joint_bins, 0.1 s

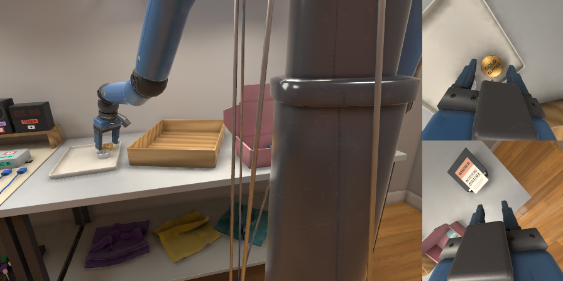R joints 20 2 127 0 -105 0, 466 -356 964, 38 -14 -91, -34 -94 0, 40. L joints 45 28 56 -5 -67 16, 477 644 775, 15 27 -95, 87 -49 0, 69. Torso joints 692. Base. Camera -477 162 1121, 94 4 -34, 4 -100 -3

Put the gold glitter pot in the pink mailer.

128 128 128 128 128 128 109 128 128 127 128 129 128 190 128 128 128 128
